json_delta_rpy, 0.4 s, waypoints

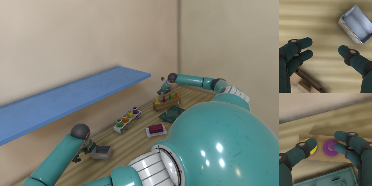R 642 -438 148, 62 -15 -77, -21 -98 2, 29, tips 0 -23 145, 12 22 147, -12 22 147. L 490 309 163, 47 1 -88, -2 -100 -3, 43, tips 0 30 145, 12 -30 147, -12 -29 147. Base. Camera -146 385 745, 72 -53 -45, -64 -76 -12

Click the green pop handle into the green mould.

{"right": {"position": {"x": -23.3, "y": -73.0, "z": 0.1}, "rotation": {"roll": -0.6, "pitch": -4.0, "yaw": -9.1}, "thumb": {"thumb_x": 0.0, "thumb_y": -0.5, "thumb_z": 0.1}, "index": {"index_x": 0.0, "index_y": 0.4, "index_z": 0.1}, "middle": {"middle_x": 0.0, "middle_y": -0.4, "middle_z": 0.2}}, "left": {"position": {"x": -0.1, "y": 0.0, "z": -0.5}, "rotation": {"roll": 0.0, "pitch": 0.1, "yaw": 0.0}, "thumb": {"thumb_x": 0.0, "thumb_y": 0.1, "thumb_z": 0.0}, "index": {"index_x": 0.0, "index_y": 0.3, "index_z": -0.1}, "middle": {"middle_x": 0.0, "middle_y": -0.1, "middle_z": 0.0}}}
